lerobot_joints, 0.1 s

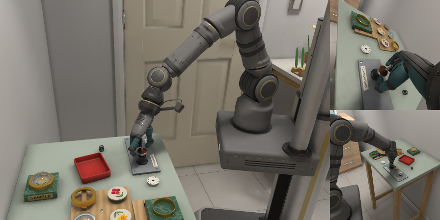R joints -27 18 1 113 50 25 -72, 422 280 862, -3 2 -100, 50 87 0, 24, tips 14 14 91, 13 64 92, 5 36 62. Torso joints 468. Base. Camera 314 1001 1368, 6 -89 -45, -100 -8 4
{"j1.pos": -27.2, "j2.pos": 18.2, "j3.pos": 1.5, "j4.pos": 112.7, "j5.pos": 50.2, "j6.pos": 25.5, "j7.pos": -72.4, "grip.pos": 30, "thumb_x.pos": 13.7, "thumb_y.pos": 14.0, "thumb_z.pos": 90.5, "index_x.pos": 13.3, "index_y.pos": 64.4, "index_z.pos": 91.7, "middle_x.pos": 5.1, "middle_y.pos": 36.4, "middle_z.pos": 62.0, "t1.pos": 468.0, "forward.pos": 0.0, "left.pos": 0.0, "turn_left.pos": 0.0}

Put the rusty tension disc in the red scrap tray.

{"j1.pos": -27.2, "j2.pos": 18.3, "j3.pos": 1.5, "j4.pos": 112.6, "j5.pos": 50.2, "j6.pos": 25.5, "j7.pos": -72.4, "grip.pos": 21, "thumb_x.pos": 13.7, "thumb_y.pos": 19.0, "thumb_z.pos": 90.5, "index_x.pos": 14.3, "index_y.pos": 59.4, "index_z.pos": 91.7, "middle_x.pos": 5.1, "middle_y.pos": 36.4, "middle_z.pos": 62.1, "t1.pos": 468.1, "forward.pos": -0.1, "left.pos": 0.0, "turn_left.pos": 0.0}
